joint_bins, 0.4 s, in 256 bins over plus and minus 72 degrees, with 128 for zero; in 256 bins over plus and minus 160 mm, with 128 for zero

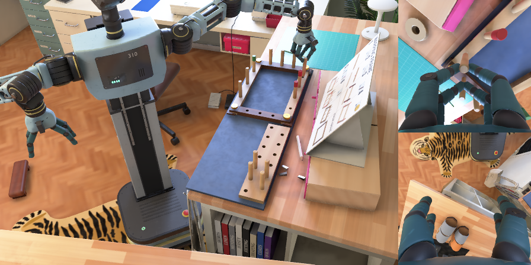R joints 115 69 -87 110 109 -111 -45, 401 -299 1218, 0 0 -100, 0 100 0, 112, tips 19 -66 131, 19 66 131, -19 66 131, -19 -66 131. L joints 67 119 -85 64 -74 79 -144, 119 764 1051, 0 4 -100, 4 -100 -4, 8, tips 19 11 130, 19 -13 131, -19 -6 127, -19 4 127. Torso joints 767. Base. Camera 1402 -99 2049, -70 19 -69, 34 94 -9

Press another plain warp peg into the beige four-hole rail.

128 128 128 128 128 128 128 255 128 128 128 128 128 128 128 128 128 128 128 128 129 127 125 128 129 126 128 0 128 128 128 128 128 128 128 128 128 128 128 128 128 128 128 128
